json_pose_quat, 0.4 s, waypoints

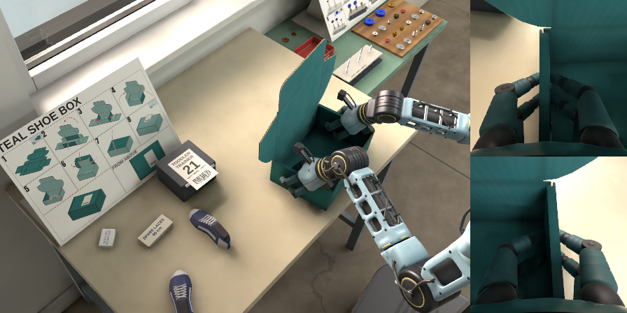R 516 -130 817, 60 -6 -80, -1 -100 6, 8, tips 19 -11 128, 19 13 130, -19 13 130, -19 -11 128. L 509 111 819, 59 4 -80, 1 -100 -4, 6, tips 18 8 129, 19 -14 130, -19 -12 130, -19 10 128. Base. Camera 197 792 1866, 36 -50 -79, -80 -60 1
{"right": {"position": [0.516, -0.130, 0.817], "rotation": [0.032, 0.948, 0.003, 0.315], "gripper": 0.008, "thumb": [0.019, -0.011, 0.128], "index": [0.019, 0.013, 0.130], "middle": [-0.019, 0.013, 0.130], "ring": [-0.019, -0.011, 0.128]}, "left": {"position": [0.509, 0.111, 0.819], "rotation": [0.020, -0.950, 0.000, -0.313], "gripper": 0.006, "thumb": [0.018, 0.008, 0.129], "index": [0.019, -0.014, 0.130], "middle": [-0.019, -0.012, 0.130], "ring": [-0.019, 0.010, 0.128]}, "base": [0.000, 0.000, 0.000]}

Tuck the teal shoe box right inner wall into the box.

{"right": {"position": [0.515, -0.131, 0.818], "rotation": [0.015, 0.948, 0.012, 0.319], "gripper": 0.000, "thumb": [0.019, -0.011, 0.129], "index": [0.019, 0.005, 0.127], "middle": [-0.019, 0.007, 0.127], "ring": [-0.019, -0.010, 0.128]}, "left": {"position": [0.510, 0.110, 0.817], "rotation": [0.017, -0.949, -0.001, -0.315], "gripper": 0.000, "thumb": [0.018, 0.005, 0.127], "index": [0.019, -0.007, 0.128], "middle": [-0.019, -0.008, 0.128], "ring": [-0.019, 0.006, 0.127]}}
